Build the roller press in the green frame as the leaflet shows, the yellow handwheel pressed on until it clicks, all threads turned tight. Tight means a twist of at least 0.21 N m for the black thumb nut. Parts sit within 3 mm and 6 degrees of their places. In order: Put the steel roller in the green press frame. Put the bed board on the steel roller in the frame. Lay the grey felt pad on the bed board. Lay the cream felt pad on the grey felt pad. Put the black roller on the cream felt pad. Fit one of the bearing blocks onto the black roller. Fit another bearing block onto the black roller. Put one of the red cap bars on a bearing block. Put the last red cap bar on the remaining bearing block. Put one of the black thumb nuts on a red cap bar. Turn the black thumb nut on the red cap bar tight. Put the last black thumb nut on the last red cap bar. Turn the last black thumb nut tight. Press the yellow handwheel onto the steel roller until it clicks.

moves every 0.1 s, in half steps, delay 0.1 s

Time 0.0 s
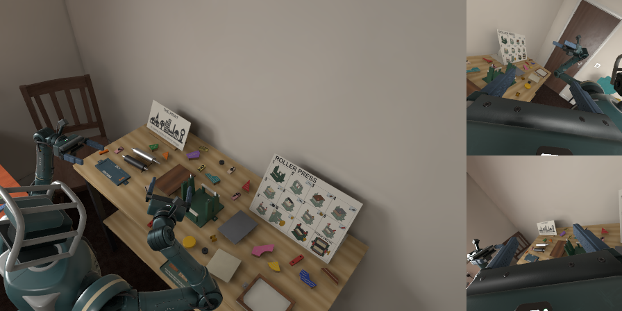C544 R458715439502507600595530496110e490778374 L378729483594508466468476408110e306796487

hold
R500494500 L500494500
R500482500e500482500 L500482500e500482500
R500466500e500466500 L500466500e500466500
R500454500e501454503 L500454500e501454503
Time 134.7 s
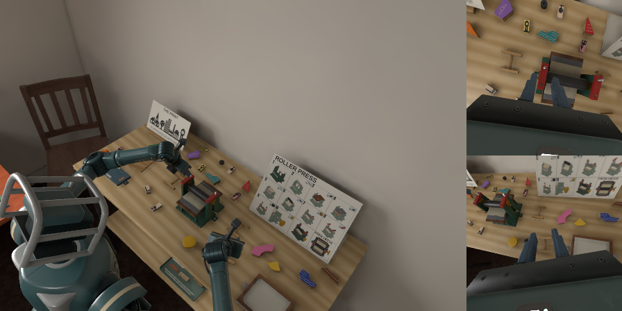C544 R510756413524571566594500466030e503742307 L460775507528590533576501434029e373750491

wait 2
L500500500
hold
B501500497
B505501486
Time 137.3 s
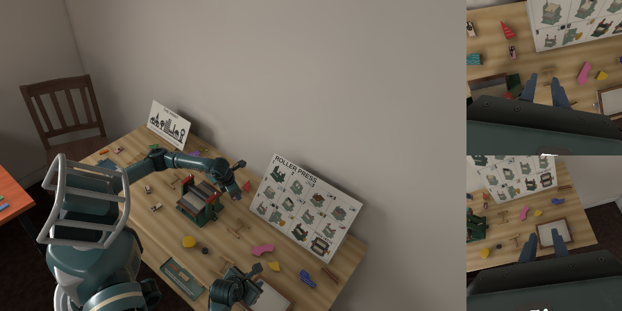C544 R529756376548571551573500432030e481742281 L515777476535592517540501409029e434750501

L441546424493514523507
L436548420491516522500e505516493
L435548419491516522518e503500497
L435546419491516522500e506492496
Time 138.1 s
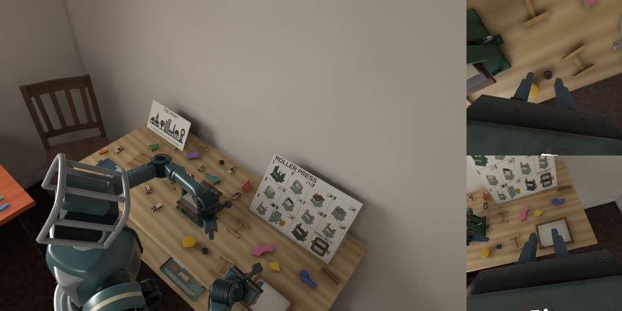C544 R529756376548571551573500432030e481742281 L488798443505600502519501402047e436756498

L484554479
L496542494
L500526500
L500514500500500500500
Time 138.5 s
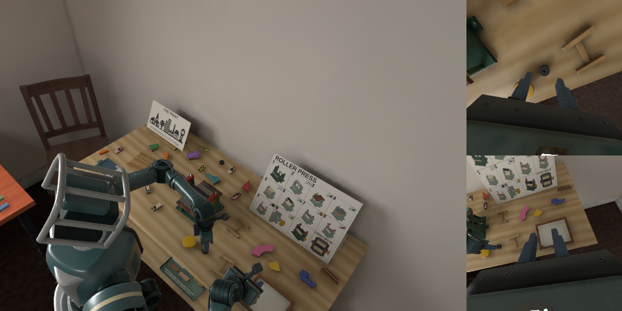C544 R529756376548571551573500432030e481742281 L485808439500600500516500401048e437762496

L500506500
hold
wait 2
L500508500500502500500
L498518499500504500500
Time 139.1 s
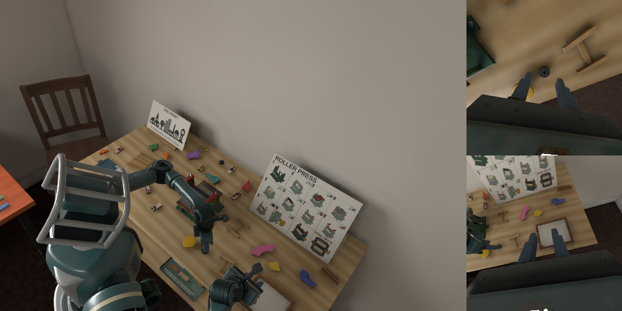C544 R529756376548571551573500432030e481742281 L485810439500600500516500401048e436763496

L498530499500506500500
L498536499500506500500
L498538499
L500536500
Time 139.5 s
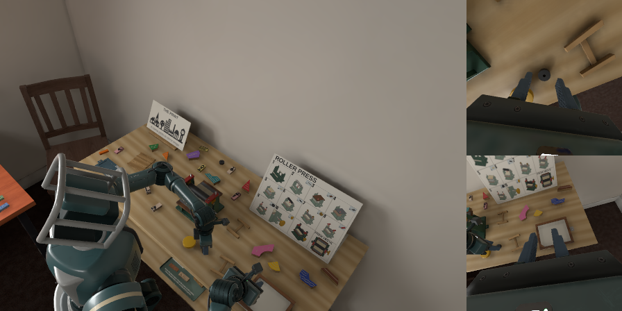C544 R529756376548571551573500432030e481742281 L484816438500600500512500401048e436766496

L500528500
L500520500
L500512500
hold
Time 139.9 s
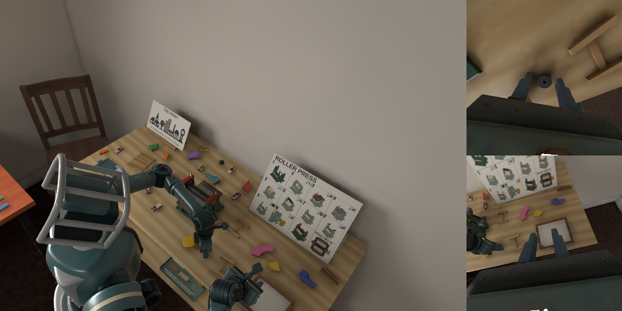C544 R529756376548571551573500432030e481742281 L484822438500600500512500401048e435769495

hold
hold
hold
L500498500500500500460
L500500500500500500460
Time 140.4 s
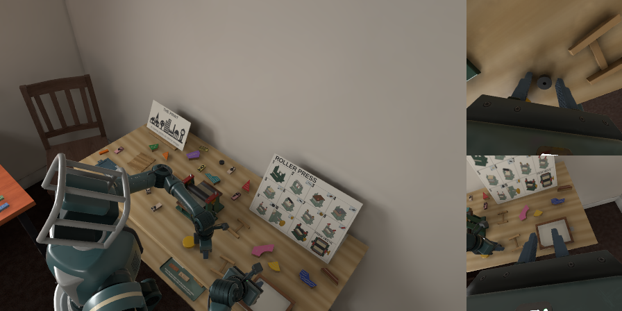C544 R529756376548571551573500432030e481742281 L484822438500600500512500401046e435769495

L500500500500500500460
L500500500500500500467
hold
hold
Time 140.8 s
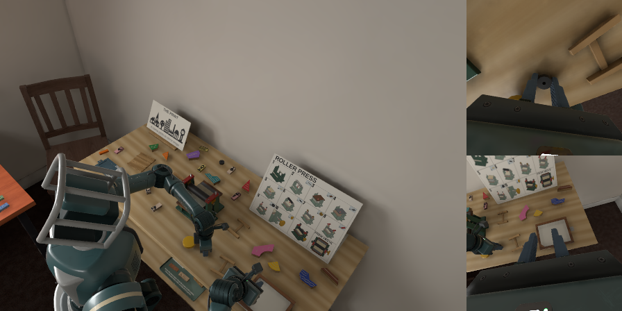C544 R529756376548571551573500432030e481742281 L484822438500600500512500401026e435769495

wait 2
L500498500
L500490500
L497480501
L492468505499496502500
L485456511499490502500
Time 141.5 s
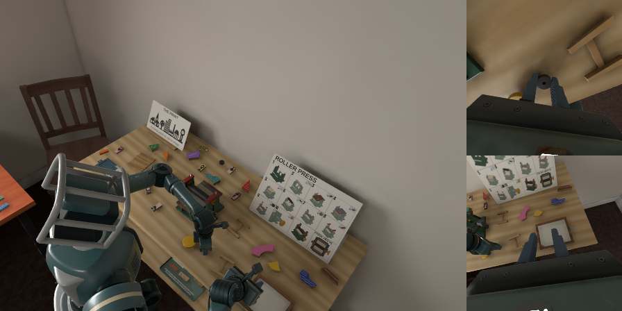C544 R529756376548571551573500432030e481742281 L484819438500600500512500401026e435768496

L467454526500478500500
L448458540502466501500
L436462550500456500500
L434466556499452502500
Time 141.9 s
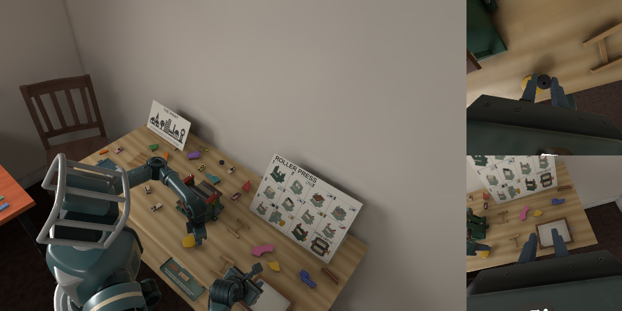C544 R529756376548571551573500432030e481742281 L475809445500600500532500405026e429764502

L440466556501450503500
L449466555501448503500
L458466553499448502500
L467466552500448500500
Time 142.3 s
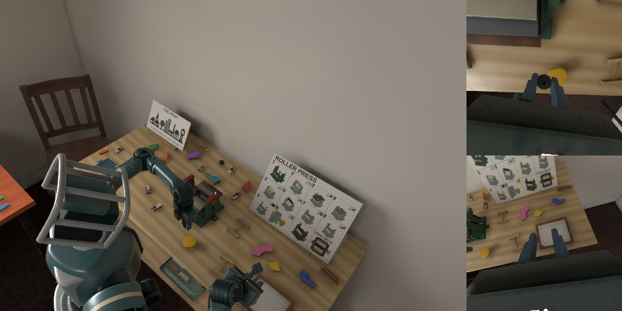C544 R529756376548571551573500432030e481742281 L463802458500600500566500425026e415761512

L474466552502448501500
L477466553501450503500
L483464556500450500500
L490464558500450500500
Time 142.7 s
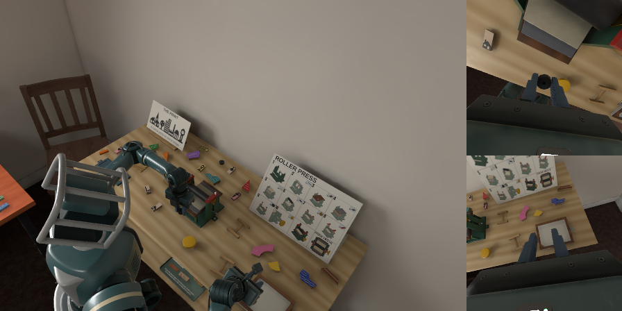C544 R529756376548571551573500432030e481742281 L457794470500600500590500456026e403757517

L496466561499450502500e463472512
L500466562500448500500e463464512
L505466566500448500500e467466509
L510466570500450500500
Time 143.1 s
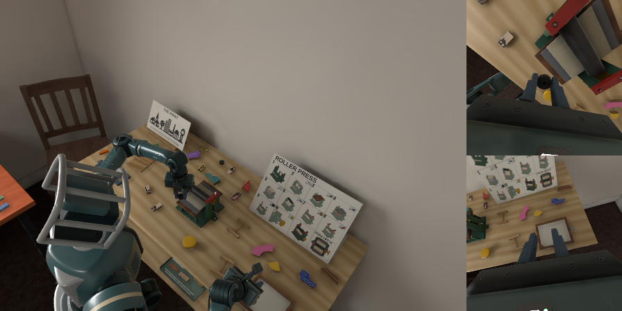C544 R529757376548571551573500432030e481742281 L456786483500600500600500495026e394751520

L516466577502452501500
L520468581502452501500
L528470584500454500500e501476503
L529474582501456498500e508476501
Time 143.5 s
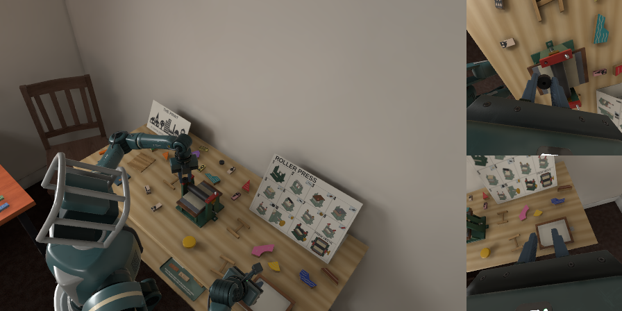C544 R529756376548571551573500432030e481741281 L460779500499600500595501532026e391747521

L522492564503466499500e506490500
L515512540502480501500
L508520518500492500500
L503518503
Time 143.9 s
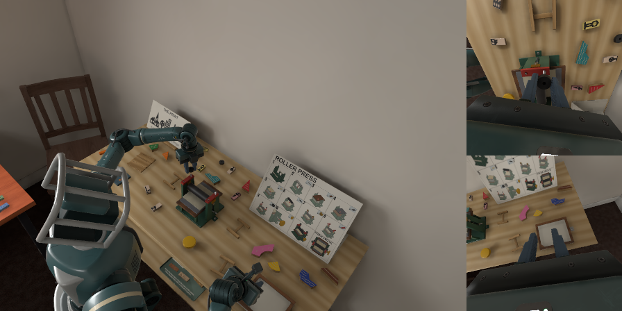C544 R529756376548571551573500432030e481742281 L464778513499600500585501552026e393744521

L500512500
L500506500
L500504500500500500500
hold
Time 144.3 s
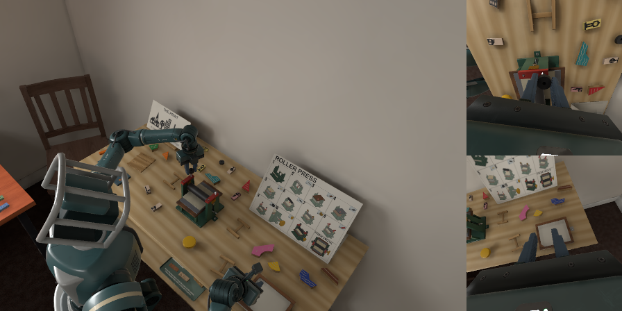C544 R529756376548571551573500432030e481742281 L465781513500600500585500552026e392745521

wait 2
L498502499
L494504498499500497500
L496506500
L497508501
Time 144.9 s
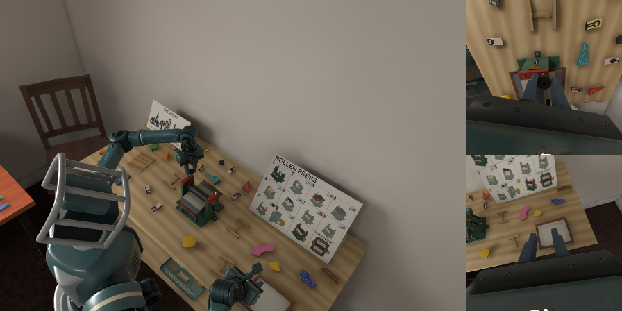C544 R529756376548571551573500432030e481742281 L464782513501600500585500552026e391745521

hold
hold
hold
L500502500500522500500
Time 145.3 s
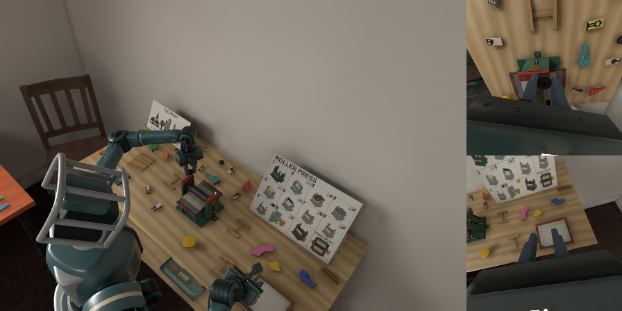C544 R529756376548571551573500432030e481742281 L464783513501600500585499552026e391746521

L500506500503558499500
L502506501503584499500
L500508500502592501500
L500508500500592500500
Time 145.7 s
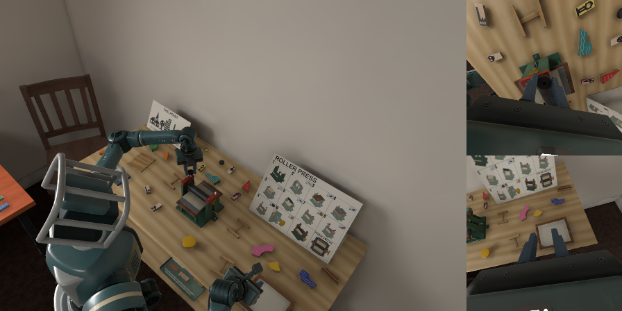C544 R529756376548571551573500432030e481742281 L464783513501600500599499517026e390746521

L499508502500592500500
L499506504503592499500
L499504504503592499500
L499504504502592501500
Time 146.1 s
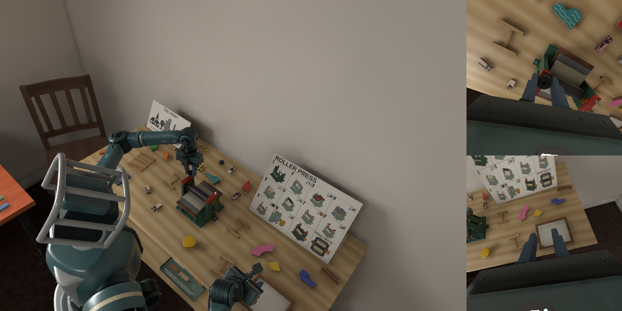C544 R529756376548571551573500432030e481742281 L464784513501600499586498448026e391747521

L499504504502590501500
L500506504503590499500
L500508504503592499500
L500508504503592499500
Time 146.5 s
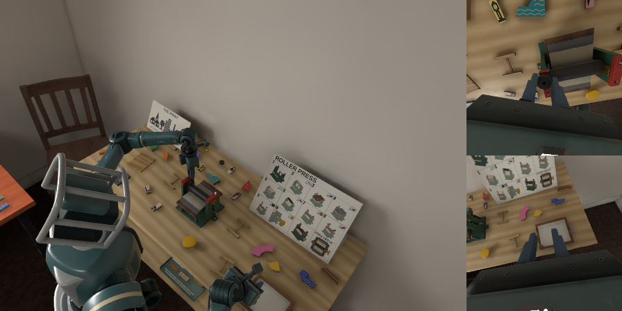C544 R529756376548571551573500432030e481742281 L464785512501600499532499405026e391747521

L500508504503592499500
L500504504503592497500
L500504504503590497500
L500506504503590499500
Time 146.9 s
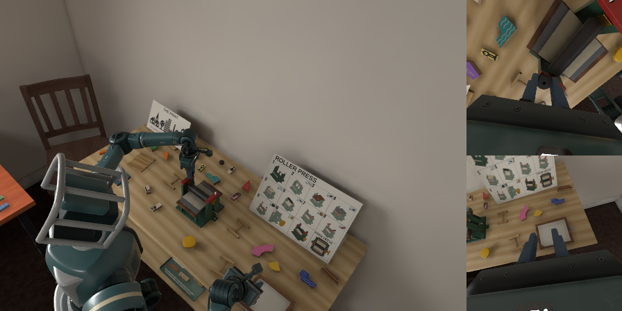C544 R529756376548571551573500432030e481742281 L464785512501600499463499407025e391748521

L500506504503592499500
L500506504503592497500
L500508504503592497500
L500508504503592497500
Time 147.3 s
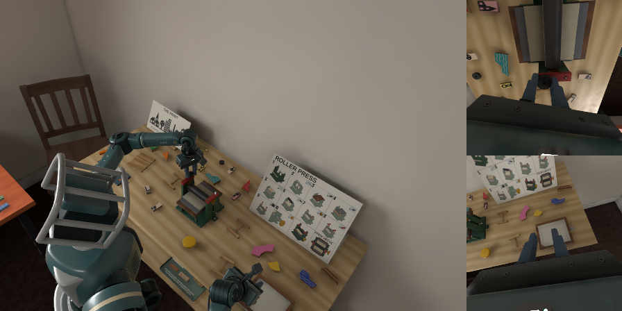C544 R529756376548571551573500432030e481742281 L464786512500600499412500453025e391748521

L500508504503592497500
L500508504503592497500
L500506504501592498500
L501508503501590498500
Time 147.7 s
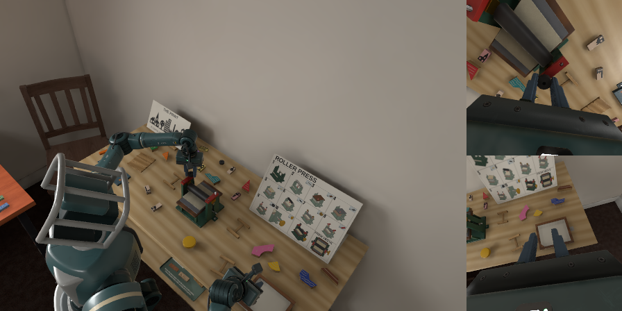C544 R529756376548571551573500432030e481742281 L464786512500600500402500522025e391748521

L501508503501590496500
L501508503501592498500
L501506503501592498500
L501506503501588498500
